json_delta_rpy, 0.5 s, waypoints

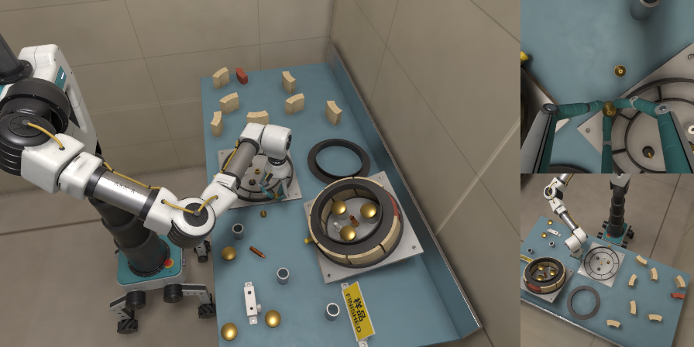R 593 -99 67, 0 0 -100, -35 94 0, 18, tips 0 -12 199, 15 9 199, -14 8 199. Base. Camera 448 -791 1086, 8 62 -78, 98 -18 -4

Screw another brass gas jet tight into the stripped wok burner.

{"arm": {"position": {"x": 3.6, "y": 58.5, "z": 7.3}, "rotation": {"roll": 0.1, "pitch": 0.1, "yaw": 43.7}, "grip": 0.02, "thumb": {"thumb_x": 0.0, "thumb_y": 10.9, "thumb_z": -3.8}, "index": {"index_x": -15.3, "index_y": -8.8, "index_z": -6.1}, "middle": {"middle_x": 14.1, "middle_y": -8.1, "middle_z": -6.0}}}
